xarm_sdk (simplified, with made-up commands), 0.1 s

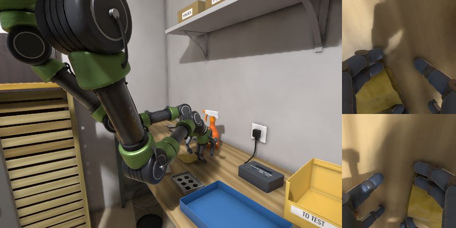R 665 -111 824, 20 -5 -98, -97 14 -20, 44, tips 0 -31 145, 12 30 147, -12 30 146. L 702 -17 819, 5 2 -100, 71 -71 2, 45, tips 0 31 145, 12 -30 146, -12 -31 147. Camera -73 -571 1237, 70 67 -22, 69 -73 -2
right.set_servo_cartesian([665.4, -111.0, 824.0, -168.4, -1.1, -98.7])
right.set_gripper_position(297)
right.move_thumb(0.0, -31.2, 145.4)
right.move_index(11.5, 29.9, 146.5)
right.move_middle(-11.5, 29.9, 145.8)
left.set_servo_cartesian([702.0, -17.0, 819.5, 178.6, -2.9, 45.2])
left.set_gripper_position(301)
left.move_thumb(0.0, 31.2, 145.4)
left.move_index(11.5, -30.4, 146.4)
left.move_middle(-11.5, -30.7, 146.8)

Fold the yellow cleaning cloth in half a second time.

right.set_servo_cartesian([665.5, -110.7, 822.1, -168.4, -1.1, -98.7])
right.set_gripper_position(301)
right.move_thumb(0.0, -30.9, 145.8)
right.move_index(11.5, 30.2, 146.6)
right.move_middle(-11.5, 30.5, 145.8)
left.set_servo_cartesian([705.0, -21.7, 817.5, 178.4, -2.9, 45.2])
left.set_gripper_position(298)
left.move_thumb(0.0, 31.7, 145.2)
left.move_index(11.5, -30.9, 146.4)
left.move_middle(-11.5, -30.3, 146.5)
